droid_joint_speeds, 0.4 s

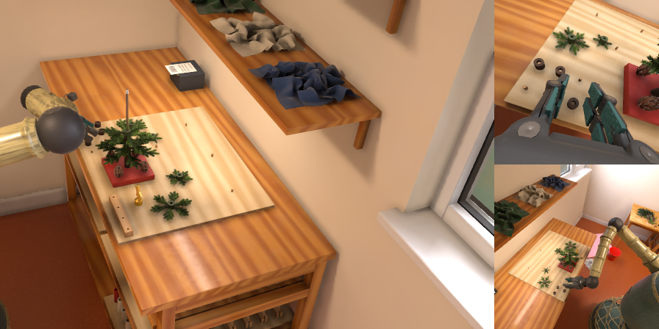R joints 110 5 73 120 -126 -74 -74, 599 258 886, 66 24 -71, 34 -94 0, 38. Torso joints 515. Camera 700 -1456 2084, 21 77 -61, 98 -18 12

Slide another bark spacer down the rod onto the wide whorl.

[0.00, -0.01, -0.01, -0.01, -0.01, -0.01, 0.01, 0.66, -0.001]
